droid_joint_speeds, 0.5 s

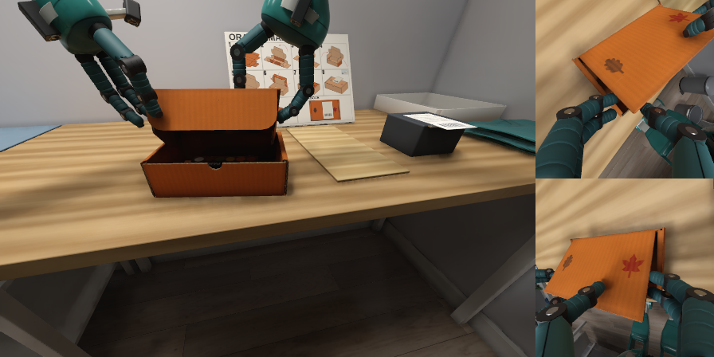R joints 120 48 -101 89 -54 51 -36, 518 9 938, -3 42 -91, -3 -91 -42, 57, tips 0 -35 145, 12 40 146, -12 38 147. L joints 70 65 -37 103 -82 87 -77, 486 179 931, -3 -41 -91, -59 -73 34, 30, tips 0 29 146, 12 -17 147, -12 -18 146. Torso joints 438. Base. Head 0 32. Camera 193 0 997, 85 0 -53, 0 -100 0

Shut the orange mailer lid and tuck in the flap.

[0.00, 0.00, 0.00, 0.01, -0.01, -0.01, 0.01, 0.55, 0.000, -0.004, 0.000, 0.000, 0.002, 0.000, 0.000, 0.005, 0.001, 0.01, -0.01, -0.01, -0.01, 0.00, 0.02, 0.00, 0.78, 0.000, 0.000, 0.000, 0.000, 0.000, 0.000, 0.000, 0.000, 0.000, 0.000, 0.000, 0.000, 0.000, 0.00, 0.00]
